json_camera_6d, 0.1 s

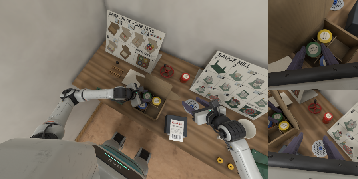R 313 68 679, -11 -30 95, 96 -26 3, 72. L 85 41 801, 60 9 80, 31 89 -33, 55. Base. Camera 1624, -6 -33 -94
{"right": {"position": [0.313, 0.068, 0.679], "rotation": [-0.239, -0.917, -0.318, 0.964, -0.263, 0.033], "gripper": 0.072}, "left": {"position": [0.085, 0.041, 0.801], "rotation": [0.742, -0.440, -0.505, 0.308, 0.894, -0.326], "gripper": 0.055}, "base": [0.000, 0.000, 0.000]}

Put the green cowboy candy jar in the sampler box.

{"right": {"position": [0.329, 0.032, 0.692], "rotation": [-0.132, -0.937, -0.322, 0.991, -0.126, -0.040], "gripper": 0.072}, "left": {"position": [0.086, 0.042, 0.805], "rotation": [0.742, -0.440, -0.506, 0.308, 0.894, -0.326], "gripper": 0.070}, "base": [0.000, 0.000, 0.000]}
